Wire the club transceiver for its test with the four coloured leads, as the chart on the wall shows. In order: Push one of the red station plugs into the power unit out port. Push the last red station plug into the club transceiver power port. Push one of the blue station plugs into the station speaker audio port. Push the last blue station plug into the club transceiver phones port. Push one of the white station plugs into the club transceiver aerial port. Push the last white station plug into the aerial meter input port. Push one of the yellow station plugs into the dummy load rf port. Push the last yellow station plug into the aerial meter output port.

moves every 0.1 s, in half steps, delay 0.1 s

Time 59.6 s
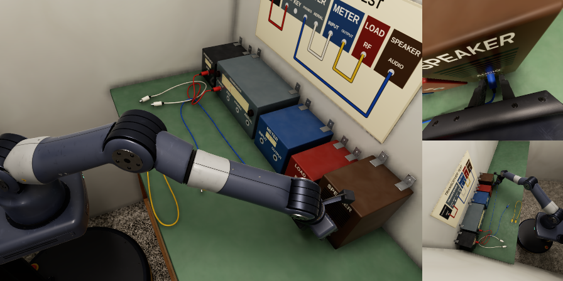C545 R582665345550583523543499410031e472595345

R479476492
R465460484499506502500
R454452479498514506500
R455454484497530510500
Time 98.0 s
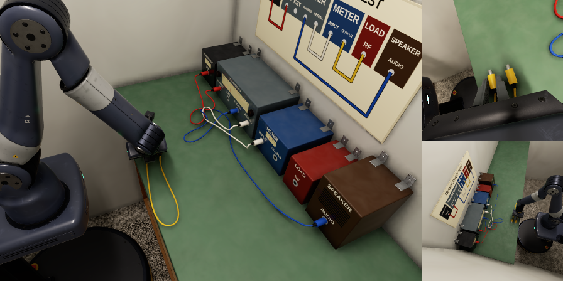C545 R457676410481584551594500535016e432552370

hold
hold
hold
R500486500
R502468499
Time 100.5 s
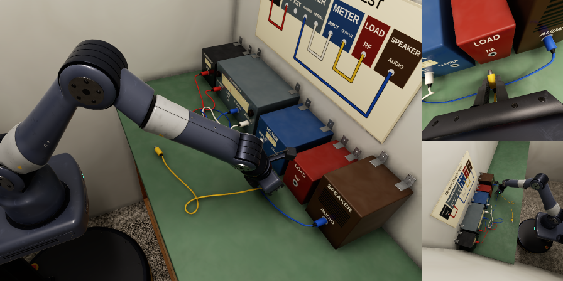C545 R557664373549584524543500410016e456568359

R509510505
R501504502500500500500
hold
hold
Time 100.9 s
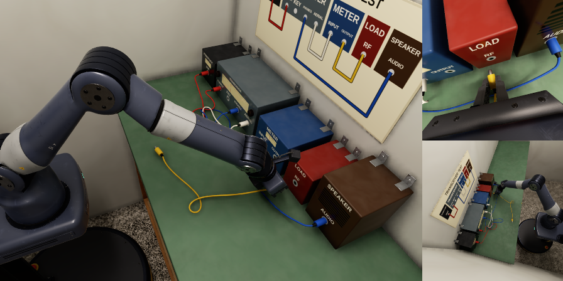C545 R559666374549584523542500409016e459572360

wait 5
R505494497
R514492495
R516494494
R516494496501500498500
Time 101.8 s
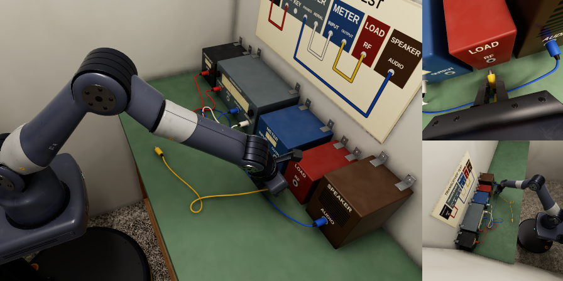C545 R561665373549584523542500409016e460573360

R515494498
R514496502
R511500505
R509500505
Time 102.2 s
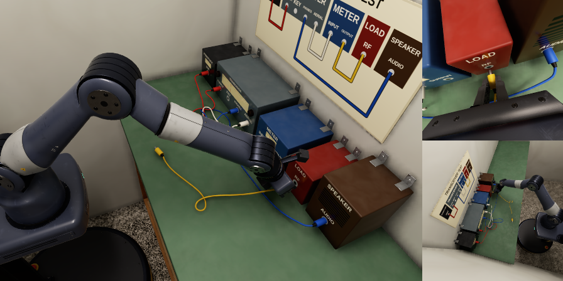C545 R564665373550584523542500409016e461575359

R507500504
R507500504
R513498506
R518498509
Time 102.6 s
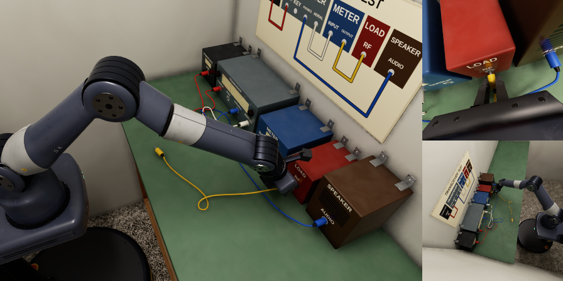C545 R566665374550584523542500409016e463576360

R520498510
R522500510
hold
R515498506
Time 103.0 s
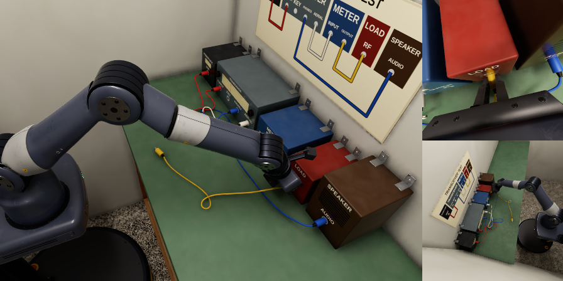C545 R568665375549584523542500409016e465579361

hold
hold
R504498501
R495498497
R493498496
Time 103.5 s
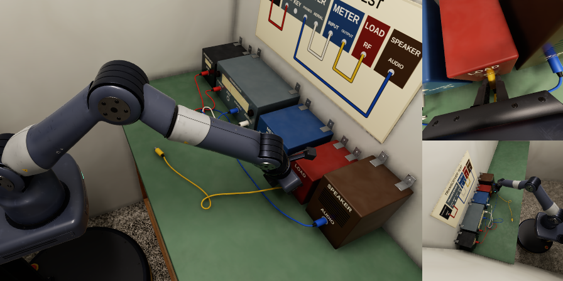C545 R568665375549584523542500409016e464579361

hold
hold
R494498498500500500515
hold
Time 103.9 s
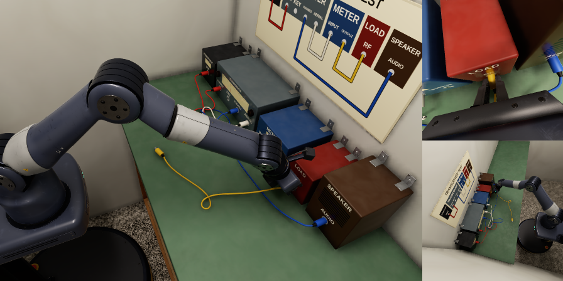C545 R568665375550583523542500409017e464578360

hold
hold
R496496499
R489488495
R479478492
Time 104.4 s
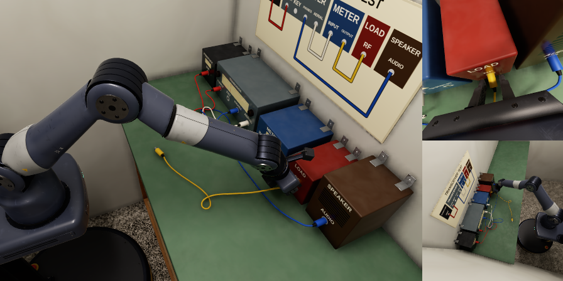C545 R568665375550583523542500409031e463577360

R458462489500494500500
R434452491500486500500
R410454505500472500500
R394468523499456502500
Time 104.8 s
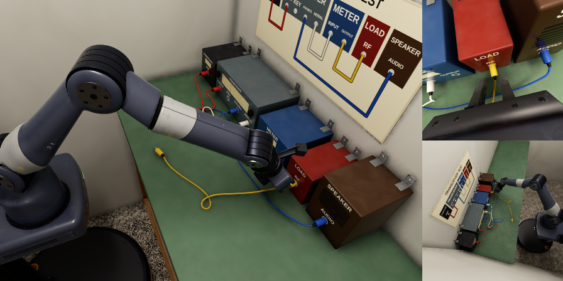C545 R559658373549583525547499411031e456569359

R388484540501442502500
R387494550502436501500
R384498556500432500500
R384500556499432502500
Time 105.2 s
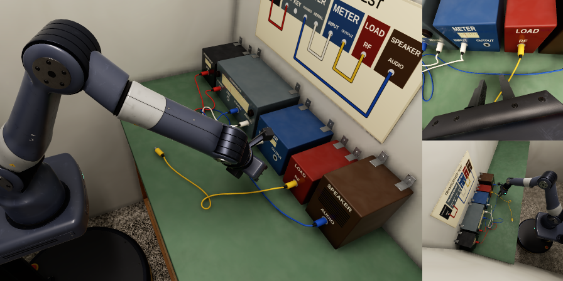C545 R536654380536583542577499436031e444559358

R382500555501430502500
R382500553502430501500
R382500555500430500500
R384500556499432502500
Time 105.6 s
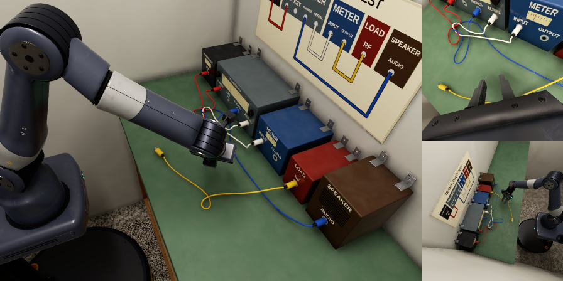C545 R511654392511584554598499481031e437554360

R382500555499432502500
R385502552501432502500
R388508548501434502500
R397518545499440502500
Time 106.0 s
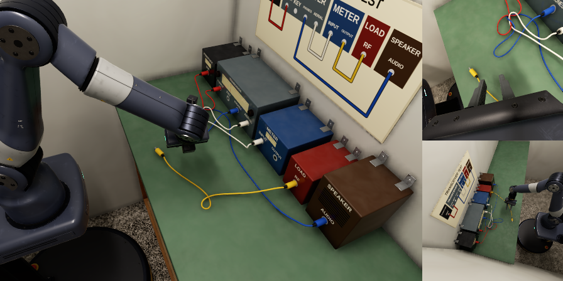C545 R486654403484584552595499531031e432551365

R418530536500452500500
R446536525500468500500
R470532513499482502500
R489520503
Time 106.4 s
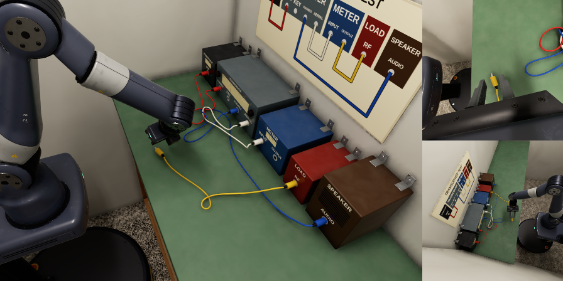C545 R468660411467584542578500562031e431551371

R498508499502498501500
hold
R501500498
hold
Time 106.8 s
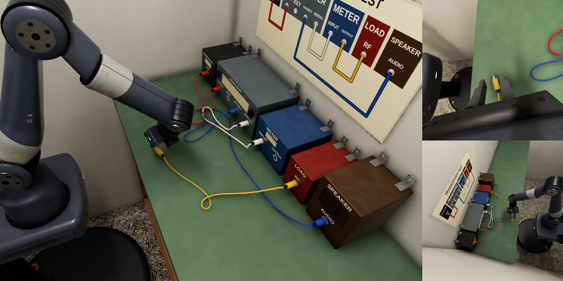C545 R467663412465584542576500565031e433552372

hold
hold
R501510498500498500500
R501524496500496500500
R501542496500496500500
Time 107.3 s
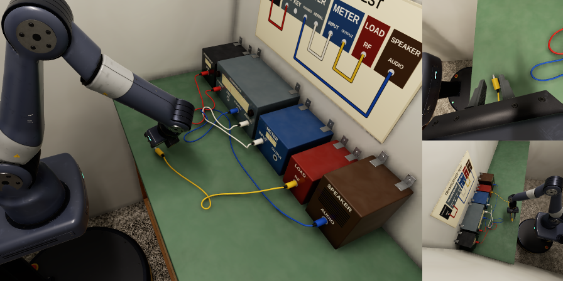C545 R467664412464584541576500565031e434553372

R501554498500496500500
R501548498
R501532498
R499514498
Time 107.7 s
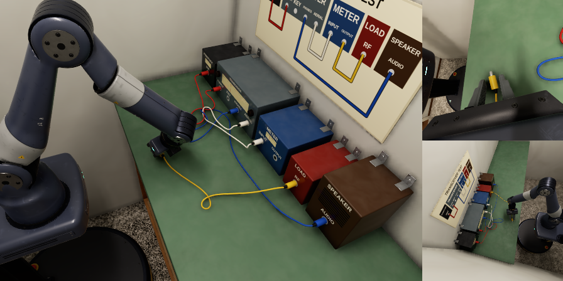C545 R468674411463584540574500567031e441558374

hold
hold
R500500500500500500469
hold
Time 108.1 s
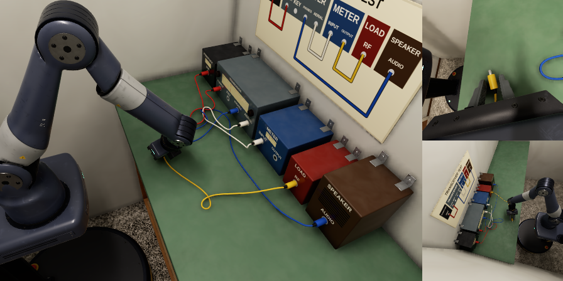C545 R468676411463584540574500567031e442558374

hold
hold
hold
hold
hold
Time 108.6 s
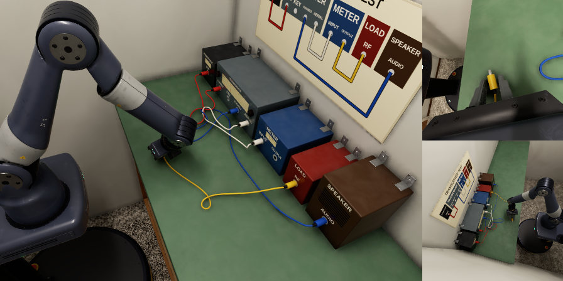C545 R468676411463584540574500567023e443559374

hold
hold
hold
R498486499
R501468498
